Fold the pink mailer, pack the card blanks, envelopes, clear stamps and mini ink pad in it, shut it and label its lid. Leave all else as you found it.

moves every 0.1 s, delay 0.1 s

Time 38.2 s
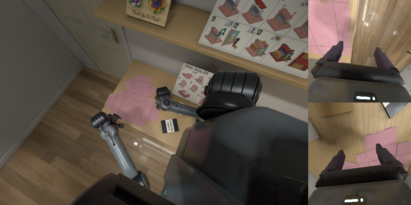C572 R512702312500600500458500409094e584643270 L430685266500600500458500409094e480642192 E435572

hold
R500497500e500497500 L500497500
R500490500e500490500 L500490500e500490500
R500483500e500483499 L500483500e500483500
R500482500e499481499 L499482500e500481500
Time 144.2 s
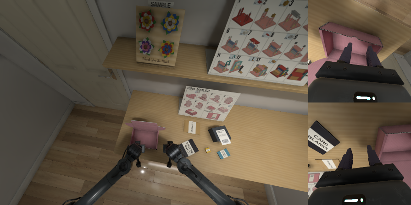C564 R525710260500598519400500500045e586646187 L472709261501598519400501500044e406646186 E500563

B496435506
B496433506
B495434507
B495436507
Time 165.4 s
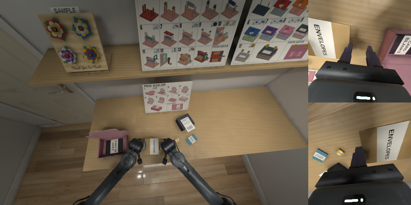C564 R519709260502600506400502500000e578649188 L473710260499600506400499500042e421649185 E500563

B495547515
B495554518
B494560519
B494563520
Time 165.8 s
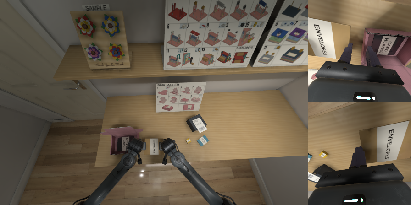C564 R519709260502600506400502500000e580649188 L473710260499600506400499500042e423649186 E500563

B494563520
B494561520
B495558519
B496552517
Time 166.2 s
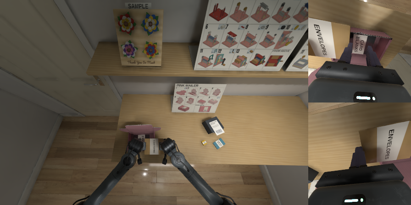C564 R519709260502600506400502501000e580649188 L473710260499600506400499500042e423649186 E500563

B496543514
B497533511
B498522507
B499511503
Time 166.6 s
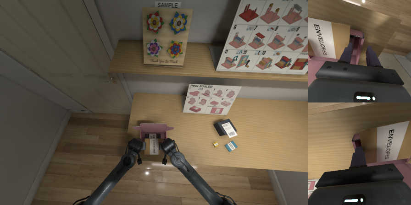C564 R519709260502600506400502501000e578649188 L473710260499600506400499500042e421649185 E500563

hold
hold
hold
hold
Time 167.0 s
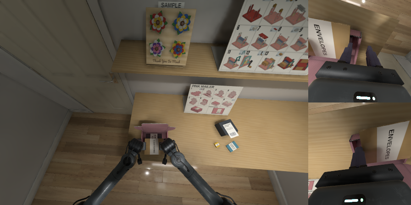C564 R519709260502600506400502501000e577649188 L473710260499600506400499500042e420649185 E500563

R494499500
hold
hold
R494503513 L505503513
R494508526 L504508527
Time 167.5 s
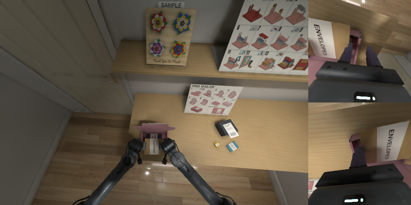C564 R519710261502600506400502500000e577649189 L473710261499600506400499500043e420649185 E500563

R494509533501500502500 L504509533501501498500
R494511529 L504511529
R494520517 L505521517
R494530506 L505530506
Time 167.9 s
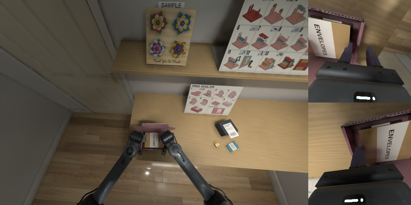C564 R518715273501600506400501501000e569651195 L472715274499600506400499500042e428651191 E500563

R495535500 L505535499
R495533500 L505533499
R495523501 L505524500
R495513500 L505514500
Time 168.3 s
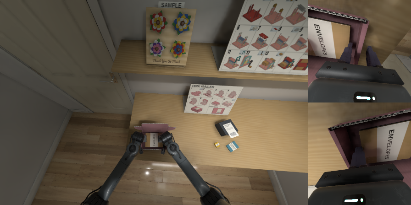C564 R518730274501600506400501501000e566652197 L472730274499600506400499500043e433651192 E500563

R499505500 L501506500
R503501500 L496501500
R504500500 L496500499
L498500499
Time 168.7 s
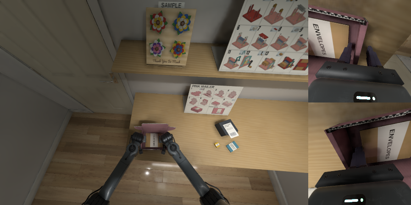C564 R519732274500600506400500501000e565652196 L471732274500600507400500500044e435651192 E500563

hold
hold
R500493500 L500493500500500500514
R500484500501500500500 L500484500
R500471499502500500500 L499472499502500500500
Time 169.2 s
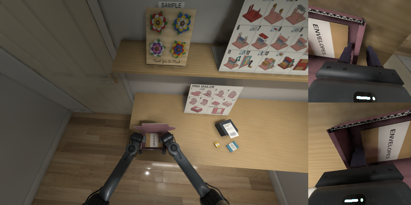C564 R520731274500600506400500501000e565652196 L471731274501600507400501501044e434651191 E500563

R502462497504500500500 L499463497504500500500
R505463489505500500500 L499464490505500500500
R510470481505500500500 L499469482505500500500
R515479471505500500500 L498477471505500500500
